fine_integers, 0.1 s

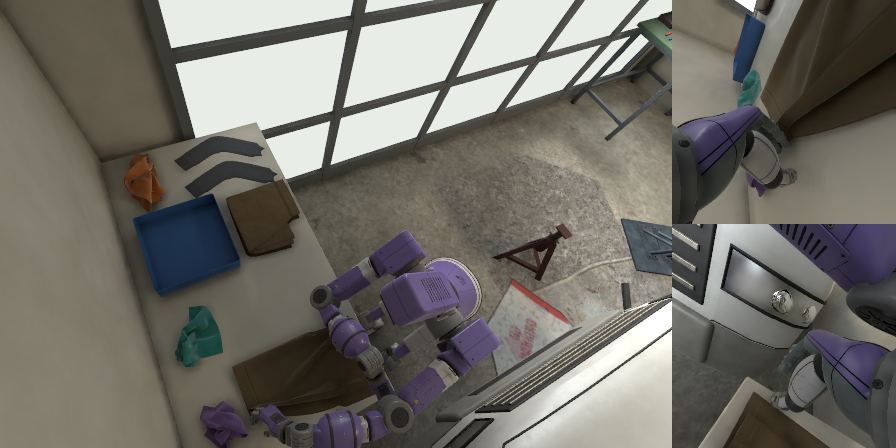R 356 189 24, -7 18 -98, 7 98 18, 32, tips 15 23 124, 21 70 125, 4 71 125, -13 71 122. L 758 28 27, 49 5 -87, 2 100 8, 33, tips 15 -23 124, 21 -71 125, 4 -70 125, -12 -71 122. Base. Camera 729 39 1469, -36 -32 -87, -83 54 15
35561,18878,2449,-1004,-30536,-2816,3215,1455,2328,12445,2088,7032,12520,385,7054,12537,-1266,7094,12209,75772,2836,2749,543,26228,916,3251,1494,-2327,12402,2121,-7110,12515,384,-7046,12520,-1243,-7100,12166,0,0,0

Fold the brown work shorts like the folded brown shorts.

35640,19607,2455,-989,-30517,-3142,3243,1468,2301,12448,2085,7039,12517,389,7060,12533,-1261,7018,12202,75840,3447,2851,568,26211,1046,3282,1507,-2300,12404,2126,-7116,12514,389,-6990,12515,-1239,-7047,12161,-1,-7,0
